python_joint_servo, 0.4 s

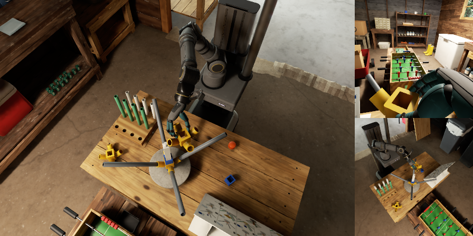R joints 60 35 94 84 120 -50 -95, 596 77 1143, 35 54 -77, 84 -55 0, 39, tips 14 12 105, 18 64 106, 3 64 107. Torso joints 477. Base. Camera 927 273 1918, -42 -27 -87, -49 87 -3
arm.servo_j([1.044, 0.618, 1.648, 1.471, 2.102, -0.875, -1.660])
arm.gripper.move(0.039)
arm.move_thumb(0.014, 0.012, 0.105)
arm.move_index(0.018, 0.064, 0.106)
arm.move_middle(0.003, 0.064, 0.107)
torso.move(0.477)
base.move(0.000, 0.000, 0.000)

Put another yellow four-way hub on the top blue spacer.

arm.servo_j([0.949, 0.612, 1.453, 1.380, 1.996, -0.847, -1.512])
arm.gripper.move(0.024)
arm.move_thumb(0.014, 0.025, 0.104)
arm.move_index(0.018, 0.059, 0.105)
arm.move_middle(0.003, 0.056, 0.105)
